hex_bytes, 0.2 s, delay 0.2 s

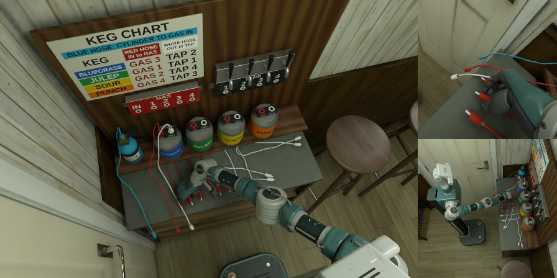R -89 1282 302, 4 99 -11, -90 -1 -45, 19, tips 15 29 124, 24 62 125, 6 63 124, -10 40 66, -21 39 59. Base. Camera 2057, 0 91 42, 100 0 0

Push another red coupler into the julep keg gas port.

800800800800800800FFF7FD7FE8058007EC8018007F1801800800800800800800800800800
